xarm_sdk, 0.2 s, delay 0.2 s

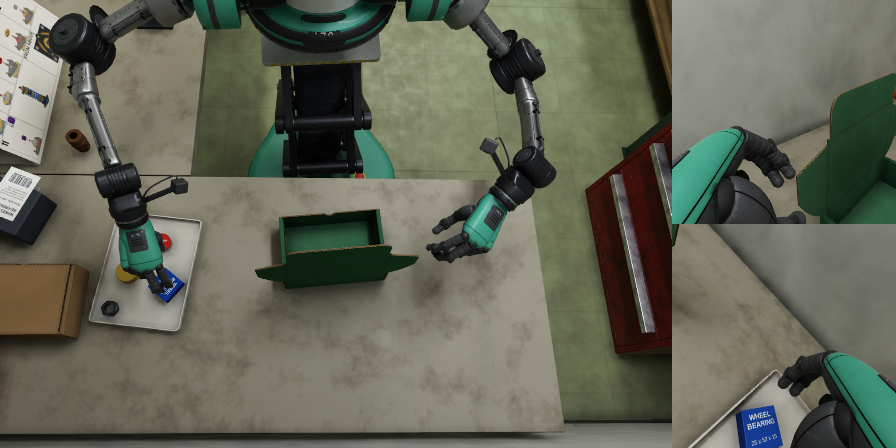R 544 -365 105, 4 -2 -100, 99 15 4, 69, tips 15 5 125, 24 89 125, 6 89 125, -10 40 66, -21 39 60. L 555 192 204, 2 -63 -77, -90 33 -29, 31, tips 15 -24 124, 23 -70 125, 6 -70 125, -10 -40 66, -22 -39 59. Base. Camera 831 -54 1111, -33 5 -94, 8 100 3
right.set_servo_cartesian([544.3, -364.7, 105.2, 177.7, 1.4, 98.5])
right.set_gripper_position(613)
right.move_thumb(14.8, 4.9, 124.5)
right.move_index(23.8, 89.0, 125.4)
right.move_middle(6.0, 89.2, 125.0)
right.move_ring(-9.8, 40.1, 66.2)
right.move_little(-21.2, 39.1, 59.7)
left.set_servo_cartesian([554.6, 192.5, 203.6, -159.2, -34.1, -122.3])
left.set_gripper_position(276)
left.move_thumb(15.3, -23.6, 124.0)
left.move_index(23.4, -69.9, 125.5)
left.move_middle(6.3, -69.7, 125.2)
left.move_ring(-9.9, -40.2, 66.0)
left.move_little(-21.7, -39.0, 59.3)
base.move(0.0, 0.0, 0.0)

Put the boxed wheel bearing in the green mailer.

right.set_servo_cartesian([554.1, -394.5, 102.1, 179.5, -0.3, 89.8])
right.set_gripper_position(614)
right.move_thumb(14.7, 4.6, 124.5)
right.move_index(23.8, 88.8, 125.5)
right.move_middle(6.0, 89.0, 125.0)
right.move_ring(-10.1, 40.3, 66.3)
right.move_little(-21.5, 39.2, 60.0)
left.set_servo_cartesian([565.3, 193.5, 213.8, -164.6, -46.0, -107.6])
left.set_gripper_position(275)
left.move_thumb(15.4, -23.4, 124.0)
left.move_index(23.6, -69.6, 126.0)
left.move_middle(6.3, -70.3, 125.9)
left.move_ring(-10.4, -40.2, 66.3)
left.move_little(-21.5, -39.1, 59.2)
